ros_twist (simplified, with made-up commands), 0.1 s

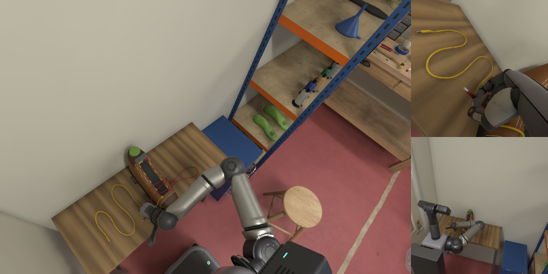R 449 16 49, 1 1 -100, 99 16 1, 0, tips 15 32 90, 16 45 92, 5 38 54, -8 35 49. Base. Camera 251 88 1043, 27 -46 -84, -68 -71 17

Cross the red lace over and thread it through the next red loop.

twist: {linear: {x: 0.017, y: 0.025, z: 0.290}, angular: {x: 0.22, y: -0.49, z: -0.18}}
gripper: {position: 0.000}
thumb: {thumb_x: 0.000, thumb_y: 0.000, thumb_z: 0.000}
index: {index_x: 0.000, index_y: 0.000, index_z: 0.000}
middle: {middle_x: 0.000, middle_y: 0.000, middle_z: 0.000}
ring: {ring_x: 0.000, ring_y: 0.000, ring_z: 0.000}
cmd_vel: {linear: {x: 0.000, y: 0.000}, angular: {z: 0.00}}
